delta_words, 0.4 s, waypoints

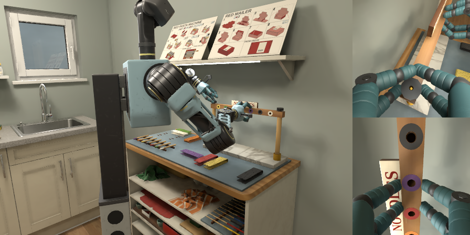R 374 221 1237, 70 -1 71, 1 100 0, 21, tips 19 -18 131, 19 19 131, -19 19 131, -19 -18 130. L 235 179 1420, 69 65 -33, -43 1 -90, 0, tips 19 9 124, 19 -1 120, -19 -20 129, -19 20 130. Base. Camera 1368, 0 20 98, 100 2 0

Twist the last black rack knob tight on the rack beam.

R down 4 away 1 tipaway 0 close 15t500532482i501456469m500456469r501546463 L right 2 tipaway 0 open 25t500517506i500478509m500501500r500499499 B500500500
